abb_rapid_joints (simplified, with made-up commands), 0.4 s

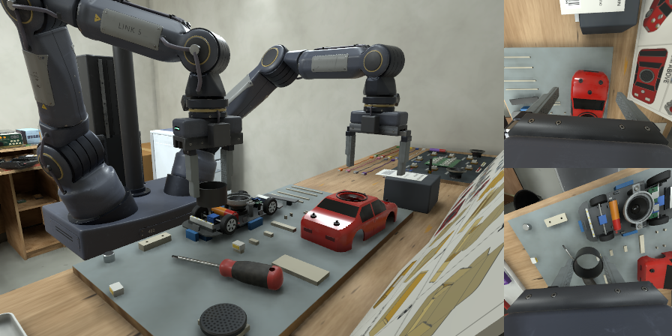R joints -15 26 6 91 -23 72 42, 466 -126 134, 1 0 -100, 22 98 0, 54. L joints 1 48 14 48 -30 88 -86, 622 229 132, 0 0 -100, 99 -10 0, 110. Torso joints 405. Base. Camera 881 -495 298, -64 74 -23, 76 65 -1
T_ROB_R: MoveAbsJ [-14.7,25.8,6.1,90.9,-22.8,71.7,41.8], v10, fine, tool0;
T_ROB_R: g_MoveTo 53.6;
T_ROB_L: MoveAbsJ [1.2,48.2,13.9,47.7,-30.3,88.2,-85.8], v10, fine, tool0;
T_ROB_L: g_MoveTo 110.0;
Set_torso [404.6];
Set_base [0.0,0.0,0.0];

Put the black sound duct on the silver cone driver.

T_ROB_R: MoveAbsJ [-26.7,28.9,9.3,92.5,-22.3,72.0,55.3], v300, fine, tool0;
T_ROB_R: g_MoveTo 43.6;
Set_base [0.0,0.1,0.0];
